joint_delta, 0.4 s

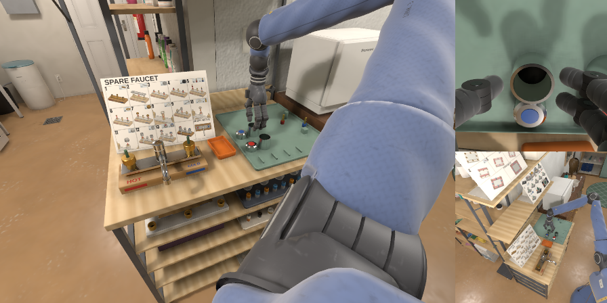R joints 11 122 -32 106 -63 25 -44, 452 -814 69, 1 1 -100, -81 59 0, 58, tips 0 -41 177, 15 40 178, -15 39 178. Torso joints 552. Base. Head -56 37. Camera 101 -82 521, 44 -66 -61, -83 -56 0

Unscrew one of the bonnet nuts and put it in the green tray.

R493513580532454518650503t500498500i500502500m500502500
